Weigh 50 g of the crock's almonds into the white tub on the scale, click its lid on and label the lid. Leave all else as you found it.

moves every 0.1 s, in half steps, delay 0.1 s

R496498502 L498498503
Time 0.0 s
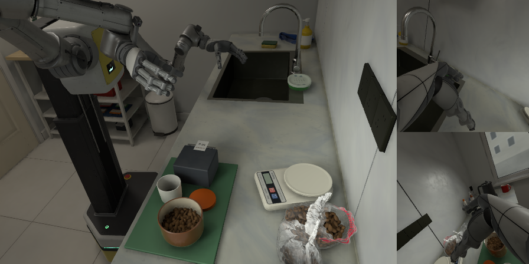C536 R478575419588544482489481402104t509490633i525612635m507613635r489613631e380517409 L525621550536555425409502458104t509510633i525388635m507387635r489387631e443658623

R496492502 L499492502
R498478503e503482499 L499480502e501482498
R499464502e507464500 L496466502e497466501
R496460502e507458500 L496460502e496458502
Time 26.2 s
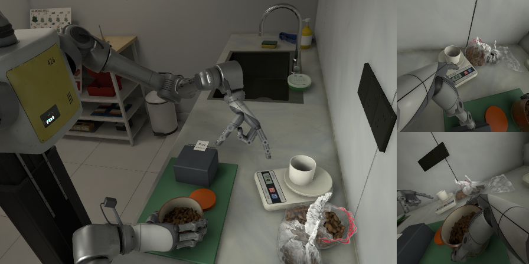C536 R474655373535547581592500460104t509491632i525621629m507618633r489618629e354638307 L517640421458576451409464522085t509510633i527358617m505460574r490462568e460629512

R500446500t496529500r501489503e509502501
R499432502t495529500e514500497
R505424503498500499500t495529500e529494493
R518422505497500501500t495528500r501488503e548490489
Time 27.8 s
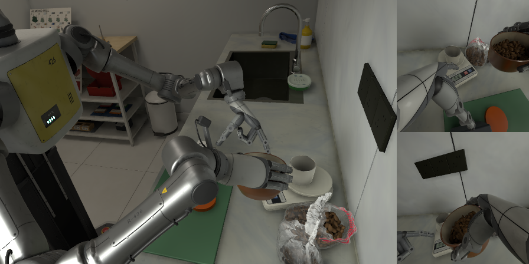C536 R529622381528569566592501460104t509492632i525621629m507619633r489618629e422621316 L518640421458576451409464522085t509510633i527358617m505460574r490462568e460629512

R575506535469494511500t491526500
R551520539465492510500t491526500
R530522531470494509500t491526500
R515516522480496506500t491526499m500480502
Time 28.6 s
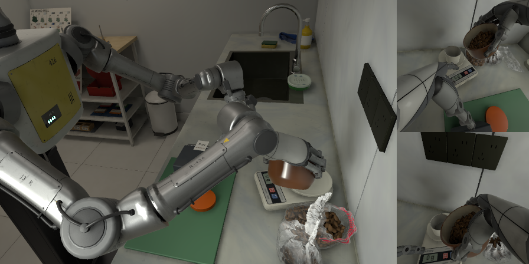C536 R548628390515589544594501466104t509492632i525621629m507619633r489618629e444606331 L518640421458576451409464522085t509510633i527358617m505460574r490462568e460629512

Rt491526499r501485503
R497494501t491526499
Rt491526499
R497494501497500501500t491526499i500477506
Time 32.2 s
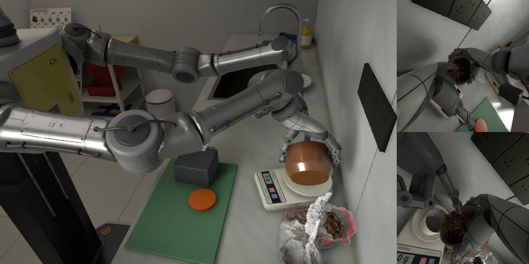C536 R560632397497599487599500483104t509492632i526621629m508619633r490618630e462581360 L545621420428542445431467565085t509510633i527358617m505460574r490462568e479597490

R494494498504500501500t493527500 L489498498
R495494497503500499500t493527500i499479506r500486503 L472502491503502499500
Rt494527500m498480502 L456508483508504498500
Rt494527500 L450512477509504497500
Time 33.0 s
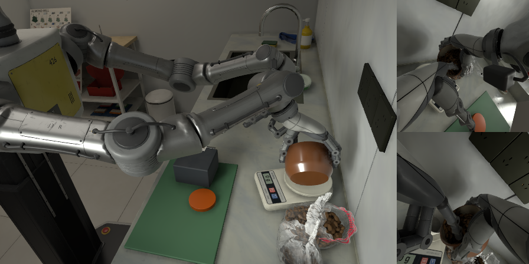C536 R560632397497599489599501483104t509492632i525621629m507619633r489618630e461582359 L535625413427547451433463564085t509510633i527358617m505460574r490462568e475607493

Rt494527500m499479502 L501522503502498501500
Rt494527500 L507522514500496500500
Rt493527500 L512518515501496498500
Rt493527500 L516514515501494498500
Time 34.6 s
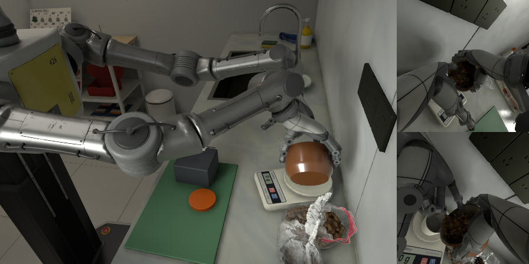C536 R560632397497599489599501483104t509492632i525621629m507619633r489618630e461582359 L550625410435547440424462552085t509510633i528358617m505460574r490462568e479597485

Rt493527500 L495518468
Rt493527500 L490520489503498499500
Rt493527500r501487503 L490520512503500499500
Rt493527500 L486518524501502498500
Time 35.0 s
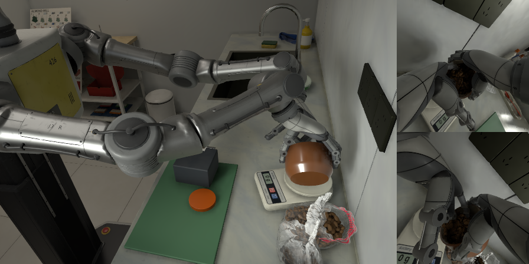C536 R560632397497599489599501483104t509492632i525621629m507619633r489618630e461582359 L550629404437548439422462550085t509510633i528358617m505460574r490462568e478596479

Rt493527500 L482516527500504500500
Rt493527500m499480502 L479512525500506500500
Rt493527500i499477506 L477508523500506500500
Rt493527500 L476504525500506500500
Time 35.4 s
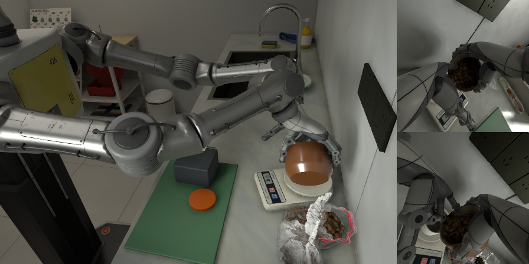C536 R560632397497599489599501483104t509492632i525621629m507619633r490618630e461582359 L549633409435548441424462552085t509510633i528358617m505460574r490462568e478600483

Rt493527500 L480498527503506499500
Rt493527500 L485490523507506500500
Rt493527500 L490486519510504499500
Rt493527500 L489480517507504500500
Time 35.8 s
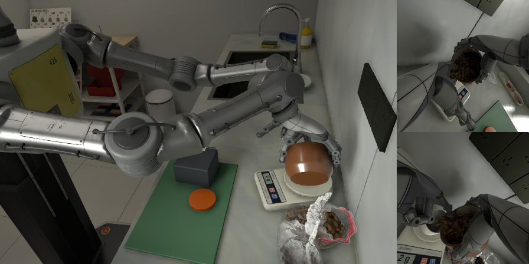C536 R560632397497599489599501483104t509492632i525621629m507619633r490618630e461582358 L546633414433550445426461554085t509510633i528358617m505460574r490462568e477603488

Rt493527500 L487474516
Rt493527500 L487466506494502501500e506486509
Rt493527500 L488464500487502501500
Rt493527500 L490466493482502502500
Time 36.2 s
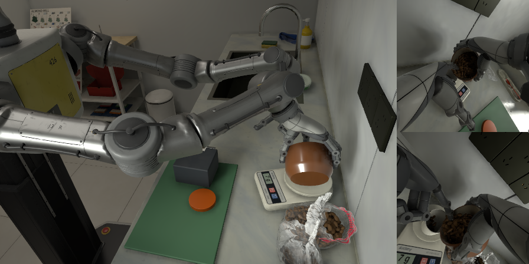C536 R560632397497599489599501483104t509492632i525621629m507619633r490618630e461582359 L544628417432551447427460555085t509510633i528358617m505460574r490462568e477603491

Rt493527500 L490472489482502502500
Rt493527500 L494484491
Rt493527500
Rt493527500
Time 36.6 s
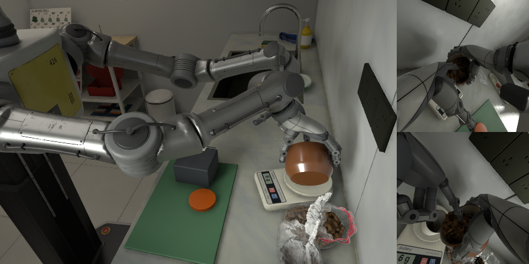C536 R560632397497599489599501483104t509492632i525621629m507619633r490618630e461582359 L543623415431544443428465560085t509510633i528358617m505460574r490462568e477603492

Rt493527500
Rt493527500
Rt493527500i500477506
Rt493527500
Rt493527500
Rt493527500 L496496499
Rt493527500
Rt493527500
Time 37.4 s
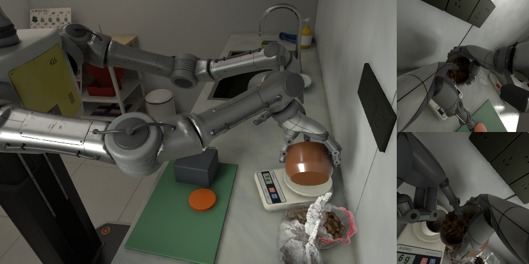C536 R560632397497599489599501483104t509492632i526621629m507619633r490618630e461582359 L544623415431544443428465560085t509510633i528358617m505460574r490462568e477603492

Rt493527500
R494494501497500501500t494527500
R496494502t494527500
R496492502496500499500t494527500 L483498503500504500500
Rt494527500 L464500507503510499500
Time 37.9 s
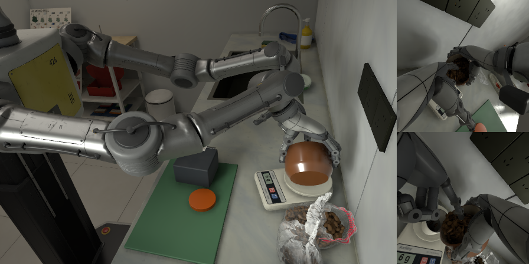C536 R560632397497599489599501483104t509492632i526621629m507619633r490618630e462582359 L544623415431544443428465560085t509510633i528358617m505460574r490462568e477602492

Rt494527500 L455504499506512499500
Rt494527500i499476506 L457508481507510497500
Rt494527500 L469516470506508499500
Rt494527500 L480520468506504499500
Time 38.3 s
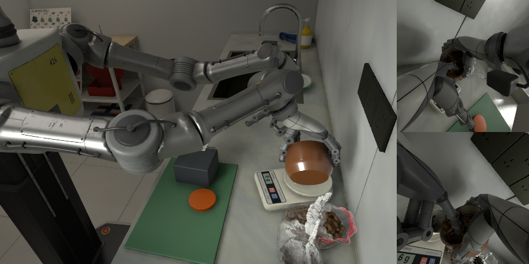C536 R560632398497599487599501483104t509492632i526621629m507619633r490618630e462581360 L536625415428546449432463563085t509510633i528358617m505460574r490462568e475607494

Rt494527500 L492522480
Rt494527500r500487503 L500522500
Rt494527500 L507520514500496500500
Rt494527500 L513518516500494500500
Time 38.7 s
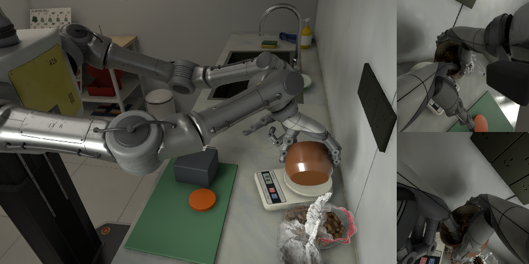C536 R560632397497599487599501483104t509492632i526621629m507619633r490618630e462581360 L535630411427548452433462564085t509510633i528358617m505460574r490462568e475608491

Rt494527500 L516516515500492500500
R496494499t494527500 L520510513501492498500
Rt494527500 L517502514504492498500
Rt494527500 L512492515507494497500
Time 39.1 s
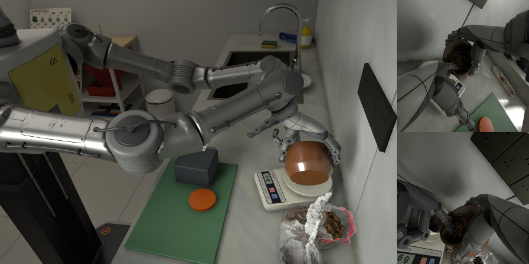C536 R560632397497599487599501483104t509492632i526621629m507619633r490618630e462581360 L539634414429548448430462560085t509510633i528358617m505460574r490462568e475607491

Rt494527500 L508486517508496498500
Rt494527500 L505482515510498499500
Rt494527500 L506478509506496499500
Rt494527500 L511470502500494500500
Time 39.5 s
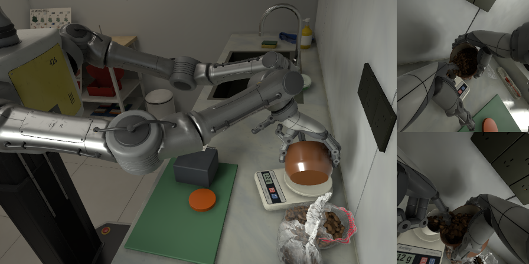C536 R560632398497599487599501483104t509492632i526621629m507619633r490618630e462581359 L542632417431551449428459556085t509510633i528358617m505460574r490462568e476605492

Rt494527500 L520466487493492500500
Rt494527500 L528464468486488500500
Rt494527500 L524474456488486500500
Rt494527500 L512492453496490499500
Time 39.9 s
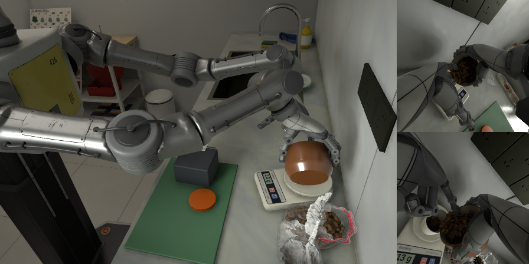C536 R560632398497599487599501483104t509492632i526621629m507619633r490618630e462581360 L548626414435548442425462553085t509510633i528358617m505460574r490462568e478600488

Rt494527500 L502506456498494499500
Rt494527500 L496516459503496499500
Rt494527500 L493520478
Rt494527500 L489522502
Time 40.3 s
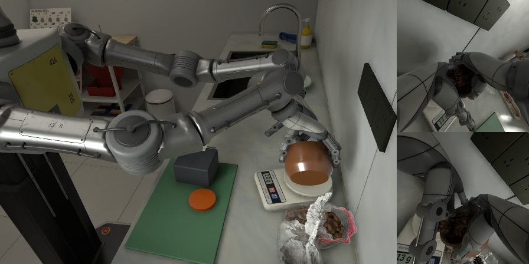C536 R560632397497599487599501483104t509492632i526621629m507619633r490618630e462581359 L551627405437547438422462550085t509510633i528358617m505460574r490462568e479596480

Rt494527500 L487520520501502498500
Rt494527500 L485518523500504500500
Rt494527500 L482512524500506500500
Rt494527500 L479512525500506500500
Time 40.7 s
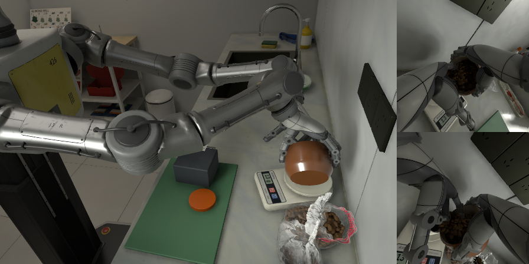C536 R560632397497599487599501483104t509492632i526621629m507619633r490618630e462581359 L550632407437548439423462551085t509510633i528358617m505460574r490462568e478599481

Rt494527500i499475506 L476508525500506500500
Rt494527500 L476500525503506499500
Rt494527500 L482494527504506501500
Rt494527500 L487488523507504500500
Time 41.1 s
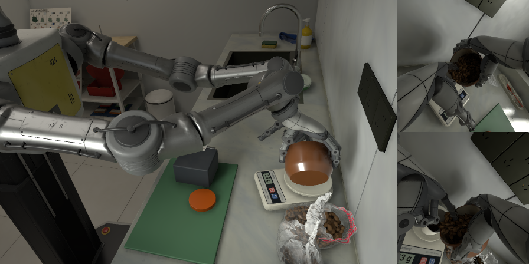C536 R560632397497599487599501483104t509492632i526621629m507619633r490618630e462581359 L546634412434549442425462553085t509510633i528357617m505460574r490462568e477604487

Rt494527500 L491484518507502500500
Rt494527500 L491482518507502500500
Rt494527500 L486476515503504499500
Rt494527500 L476470511498508499500
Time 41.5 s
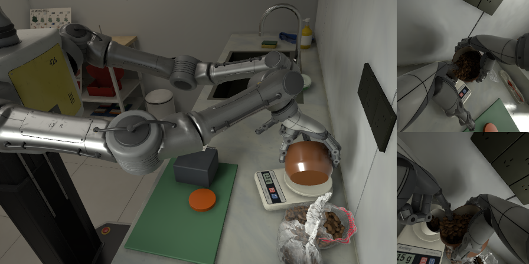C536 R560632397497599487599501483104t509492632i526621629m507619633r490618630e462581360 L545632416433552446426459553085t509510633i528358617m505460574r490462568e477603490

Rt494527500r501488503 L465466503492512502500
Rt494527500 L453464491486514503500e497504508
Rt494527500 L455478478487514501500e497506498
Rt494527500 L465500465494510501500
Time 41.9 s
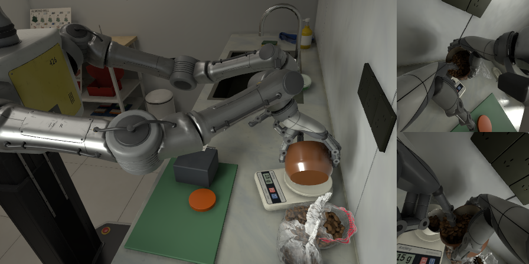C536 R560632397497599487599501483104t509492632i526621629m507619633r490618630e462581360 L539625417429549449430462560085t509510633i528358617m505460574r490462568e476606494

Rt494527500 L480516465502504501500
Rt494527500 L489522476
Rt494527500 L497522493
Rt494527500 L504522508500498500500
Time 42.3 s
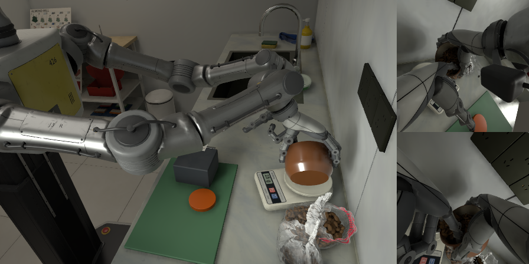C536 R560632397497599487599501483104t509492632i526621629m507619633r490618630e462581360 L534628411427548451433462564085t509510633i528358617m505460574r490462568e475608491

Rt494527500 L510520514500496500500
Rt494527500 L515518514501494498500
Rt494527500 L517510514501492498500
Rt494527500 L519504515503492499500
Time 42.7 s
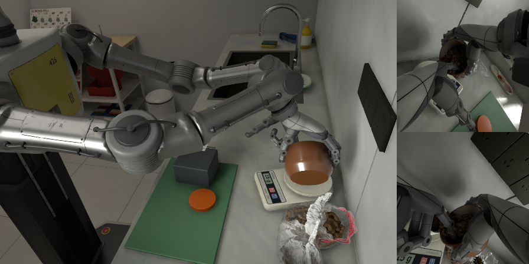C536 R560632398497599487599501483104t509492632i526621629m507619633r490618630e462581360 L537633413428548450431462562085t509510633i528358617m505460574r490462568e475608491

Rt494527500 L516496515506492499500
Rt494527500r500488503 L509490515508494498500
Rt494527500 L506484516508496498500
Rt494527500 L505478515507498500500
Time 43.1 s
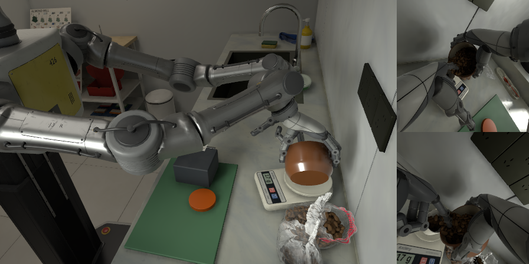C536 R560632397497599487599501483104t509492632i526621629m507619633r490618630e462581360 L542633416431550448428460557085t509510633i528358617m505460574r490462568e476606491

Rt494527500 L504470508500498500500
Rt494527500 L502462497490498501500
Rt494527500 L498462492483498501500
Rt494527500 L493468488483500501500
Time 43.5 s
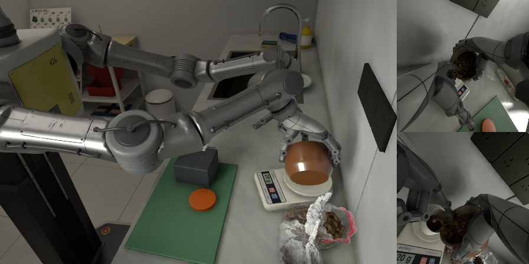C536 R560632397497599487599501483104t509492632i526621629m507619633r490618630e462581360 L544628418432550446427460556085t509510633i528358617m505460574r490462568e477603492

Rt494527500 L494478491487500501500
Rt494527500
Rt494527500
Rt494527500
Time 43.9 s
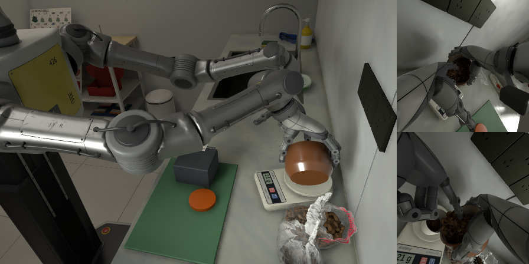C536 R560632397497599487599501483104t509492632i526621629m507619633r490618630e462581360 L544623416432544442427465559085t509510633i528358617m505460574r490462568e477603492

Rt494527500i499474507
Rt494527500 L504496493500496500500
Rt494527500m499481502 L519496482503490499500
Rt494527500 L525500469506488499500
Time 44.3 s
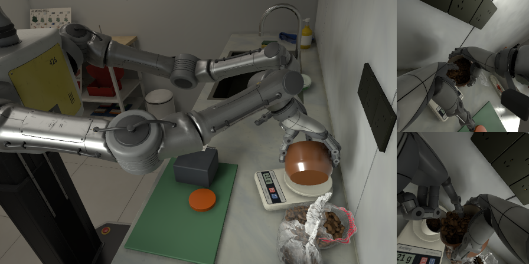C536 R560632398497599487599501483104t509492632i526621629m507619633r490618630e462581360 L545623415433544440426465558085t509510633i528358617m505460574r490462568e477603491

Rt494527500 L522506459507488500500
Rt494527500 L511512457507490500500
Rt494527500 L500516457507494497500
Rt494527500 L494520472
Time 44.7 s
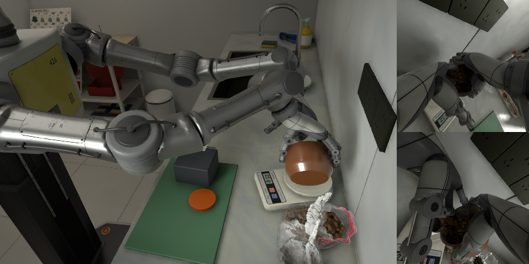C536 R560632397497599487599501483104t509492632i526621629m507619633r490618630e462581360 L551626406437546438422462550085t509510633i528358617m505460574r490462568e479597483

Rt494527500 L491522496503500499500
Rt494527500 L488522514
Rt494527500 L486520522501502498500
Rt494527500 L482516524500506500500
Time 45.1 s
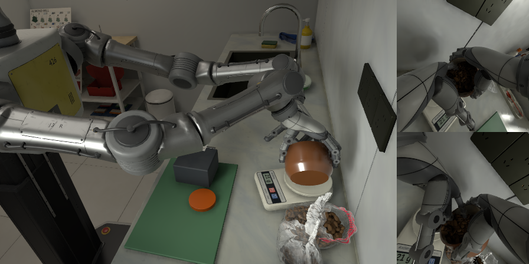C536 R560632397497599487599501483104t509492632i526621629m507619633r490618630e462581360 L550631405437548439422462550085t509510633i528358617m505460574r490462568e478597480

Rt494527500 L479510525500506500500
Rt494527500 L476508525500506500500
Rt494527500 L477504528500506500500
Rt494527500 L481496526503506499500
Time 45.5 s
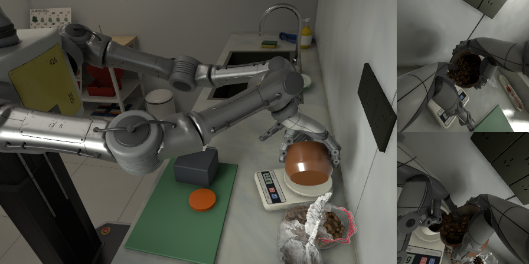C536 R560632397497599487599501483104t509492632i526621629m507619633r490618630e462581359 L547634411435548442424462553085t509510633i528358617m505460574r490462568e477602485

Rt494527500 L487490523507504500500
Rt494527500 L490486519509504501500
Rt494527500 L491482518508504498500
Rt494527500 L487478516506504499500
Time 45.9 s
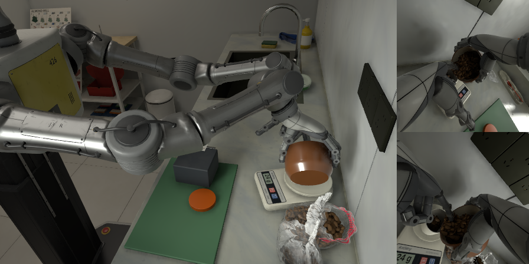C536 R560632397497599487599501483104t509492632i526621629m507619633r490618630e462581359 L545632416433551446426459554085t509510633i528358617m505460574r490462568e477603488

Rt494527500 L480472513500506500500
Rt494527500 L468466505492510502500
Rt494527500 L454464496486514503500
Rt494527500 L454474482486514503500e496506502
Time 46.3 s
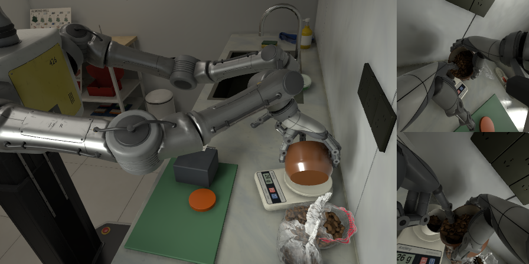C536 R560632397497599487599501483104t509492632i526621629m507619633r490618630e462581360 L541627418430550449429461558085t509510633i528358617m505460574r490462568e476604492

Rt494527500 L463494469493510500500
Rt494527500 L475510465500506500500
Rt494527500 L484520470
Rt494527500 L494522487503500499500
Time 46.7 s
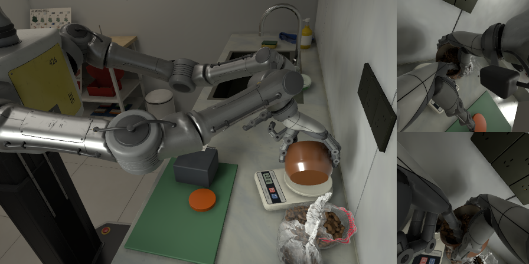C536 R560632397497599487599501483104t509492632i526621629m507619633r490618630e462581360 L534627412427548452433462564085t509510633i528358617m505460574r490462568e475607492

Rt494527500 L502522504
Rt494527500 L510520514500496500500
Rt494527500 L515518514500492500500
Rt494527500 L517514514500492500500
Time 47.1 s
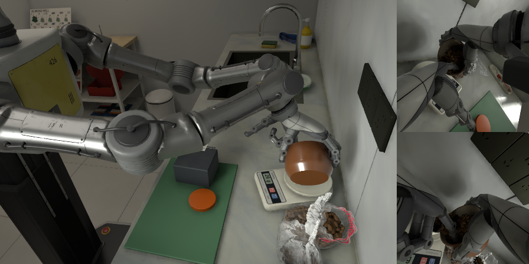C536 R560632397497599487599501483104t509492632i526621629m507619633r490618630e462581360 L536632412427548451432462563085t509510633i528358617m505460574r490462568e475608491

Rt494527500 L519508515501492498500
Rt494527500 L516498515504492498500
Rt494527500i498473506 L511490517508494498500
Rt494527500 L506484516508498498500
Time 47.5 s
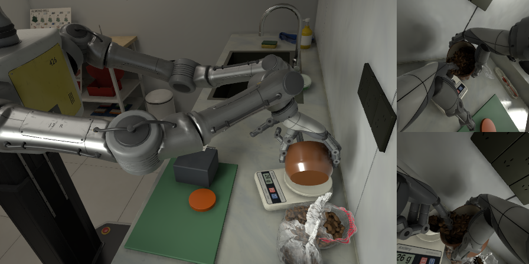C536 R560632397497599487599501483104t509492632i526621629m507619633r490618630e462581360 L541634415431549447428461558085t509510633i528358617m505460574r490462568e476607491

Rt494527500 L505480515508498498500
Rt494527500 L507476507504496501500
Rt494527500 L514470497498494499500
Rt494527500 L520466480491490499500
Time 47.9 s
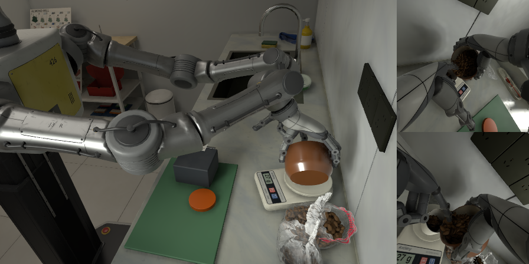C536 R560632397497599487599501483104t509492632i525621629m507619633r489618630e462581359 L544630418432551448427459555085t509510633i528358617m505460574r490462568e477603492

Rt494527500 L529466464486486500500
Rt494527500 L524476453487486501500
Rt494527500 L509496451496490499500
Rt494527500 L499512458503496499500
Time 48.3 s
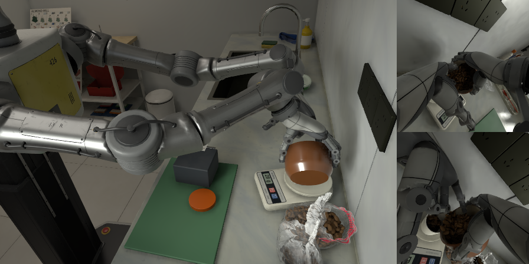C536 R560632397497599487599501483104t509492632i525621629m507619633r489618630e462581360 L550624409437546438423463551085t509510633i528358617m505460574r490462568e479598486

Rt494527500 L493518467503498499500
Rt494527500 L491520485503498499500
Rt494527500 L490522508503500499500
Rt494527500r501489503 L486520522501502498500
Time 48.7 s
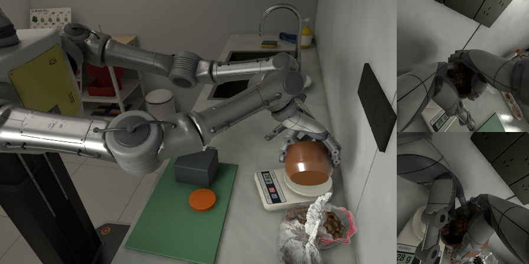C536 R560632397497599487599501483104t509492632i525621629m507619633r489618630e462581360 L551629404437548438422462550085t509510633i528358617m505460574r490462568e478596479

Rt494527500 L482518524500504500500
Rt494527500 L481514526500506500500
Rt494527500 L479510525500506500500
Rt494527500 L476504525501506498500
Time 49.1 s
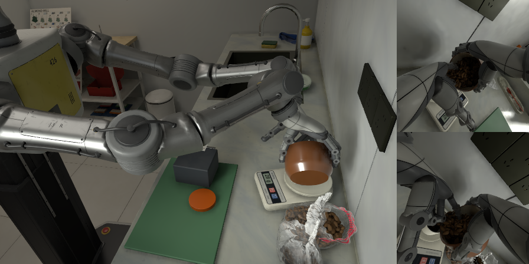C536 R560632397497599487599501483104t509492632i525621629m507619633r490618630e462581360 L548633409435548441424462552085t509510633i528358617m505460574r490462568e478600482

Rt494527500i499474506 L479498525503506499500
Rt494527500 L484492525504504501500
Rt494527500 L488488521507504500500
Rt494527500 L491484521509504501500
